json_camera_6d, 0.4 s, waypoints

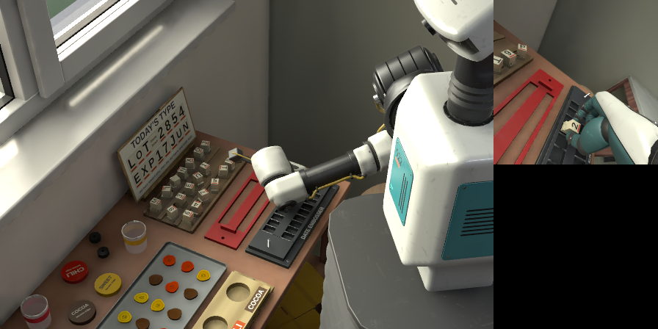R 96 81 1746, 3 74 67, 50 -59 63, 6, tips 15 32 124, 16 60 125, 6 45 63, -10 42 56, -22 42 51. Base. Camera 1275, -1 -74 -67
{"arm": {"position": [0.096, 0.081, 1.746], "rotation": [-0.864, -0.320, 0.387, 0.502, -0.589, 0.633], "gripper": 0.006, "thumb": [0.015, 0.032, 0.124], "index": [0.016, 0.060, 0.125], "middle": [0.006, 0.045, 0.063], "ring": [-0.010, 0.042, 0.056], "little": [-0.022, 0.042, 0.051]}, "base": [0.000, 0.000, 0.000]}

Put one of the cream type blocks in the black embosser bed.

{"arm": {"position": [0.096, 0.090, 1.754], "rotation": [-0.865, -0.320, 0.386, 0.501, -0.590, 0.634], "gripper": 0.000, "thumb": [0.016, 0.046, 0.119], "index": [0.018, 0.047, 0.121], "middle": [0.006, 0.045, 0.063], "ring": [-0.011, 0.043, 0.056], "little": [-0.021, 0.041, 0.052]}, "base": [0.000, 0.000, 0.000]}
